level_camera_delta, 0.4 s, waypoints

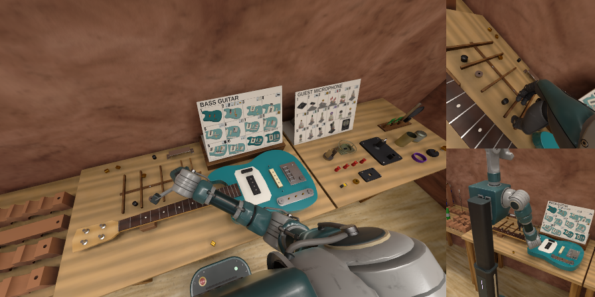R -180 667 302, 1 100 0, -54 1 84, 32, tips 15 24 124, 24 70 125, 6 70 125, -10 40 66, -21 39 59. Base. Head -17 53. Camera 770, 0 80 60, 100 0 0

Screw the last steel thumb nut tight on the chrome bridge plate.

R352547483499442501501t500500500i500500500m500500500r500500499l500500500 B500500500 E499500
